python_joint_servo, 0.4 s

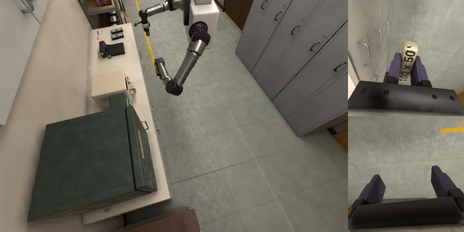R joints 34 67 -42 97 71 -87 6, 466 -473 233, 0 1 -100, 27 -96 -1, 94. L joints 40 37 -78 119 46 -92 -3, 343 123 135, 0 0 -100, -98 -18 0, 23. Torso joints 433. Base. Camera 291 1150 1161, -2 -49 -87, -99 10 -4
right.servo_j([0.596, 1.161, -0.737, 1.689, 1.235, -1.515, 0.111])
right.gripper.move(0.094)
left.servo_j([0.691, 0.644, -1.353, 2.082, 0.806, -1.599, -0.045])
left.gripper.move(0.023)
torso.move(0.433)
base.move(0.000, 0.000, 0.000)

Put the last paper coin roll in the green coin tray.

right.servo_j([0.594, 1.162, -0.738, 1.691, 1.235, -1.515, 0.112])
left.servo_j([0.690, 0.645, -1.353, 2.086, 0.806, -1.600, -0.042])
left.gripper.move(0.000)
base.move(0.003, -0.020, -0.255)
